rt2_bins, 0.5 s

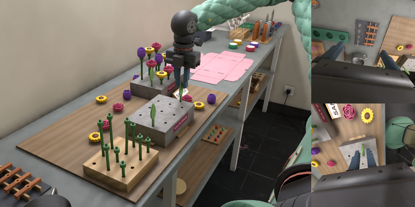R 572 -204 142, 0 0 -100, -100 -8 0, 20. L 767 418 280, 0 0 -100, 0 -100 0, 110. Camera 102 621 565, 51 -72 -47, -82 -58 0

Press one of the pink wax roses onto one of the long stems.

0 132 111 156 128 128 158 121 128 128 128 128 128 128 0
